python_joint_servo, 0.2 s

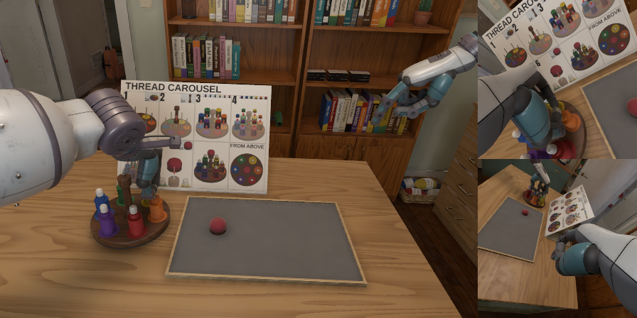R joints 131 53 -74 86 111 -78 -32, 802 -261 251, 0 0 -100, 39 92 0, 0, tips 44 96 117, 40 136 150, 8 50 80. L joints 148 64 -113 109 69 -57 51, 789 329 96, 1 0 -100, -100 3 -1, 2, tips 24 -42 133, 27 -71 135, 9 -56 79. Torso joints 280. Camera 181 204 530, 86 -10 -50, -10 -99 3
right.servo_j([2.282, 0.933, -1.289, 1.508, 1.941, -1.365, -0.554])
right.gripper.move(0.000)
right.move_thumb(0.044, 0.096, 0.117)
right.move_index(0.040, 0.136, 0.150)
right.move_middle(0.008, 0.050, 0.080)
left.servo_j([2.584, 1.118, -1.980, 1.909, 1.209, -0.996, 0.892])
left.gripper.move(0.002)
left.move_thumb(0.024, -0.042, 0.133)
left.move_index(0.027, -0.071, 0.135)
left.move_middle(0.009, -0.056, 0.079)
torso.move(0.280)

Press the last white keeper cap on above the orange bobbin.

right.move_index(0.040, 0.136, 0.149)
right.move_middle(0.008, 0.049, 0.080)
left.servo_j([2.575, 1.119, -1.980, 1.910, 1.199, -0.990, 0.898])
left.gripper.move(0.000)
left.move_thumb(0.025, -0.048, 0.130)
left.move_index(0.028, -0.065, 0.132)
